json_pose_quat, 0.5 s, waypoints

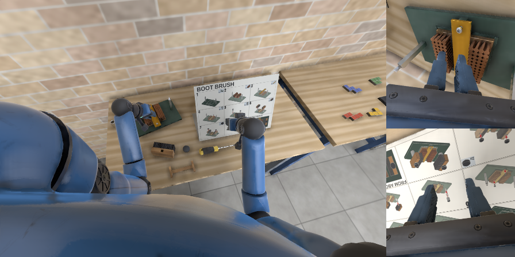R 541 -47 148, 60 22 -77, -34 94 0, 48. L 491 370 96, 50 -12 -85, -44 81 -38, 18. Base. Head 17 59. Camera 95 20 769, 49 15 -86, 29 -96 0
{"right": {"position": [0.541, -0.047, 0.148], "rotation": [0.336, -0.161, 0.926, 0.060], "gripper": 0.048}, "left": {"position": [0.491, 0.370, 0.096], "rotation": [0.233, -0.275, 0.923, -0.136], "gripper": 0.018}, "base": [0.000, 0.000, 0.000], "head": [0.292, 1.036]}

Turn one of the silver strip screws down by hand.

{"left": {"position": [0.523, 0.397, 0.099], "rotation": [0.103, -0.657, 0.732, -0.149]}}
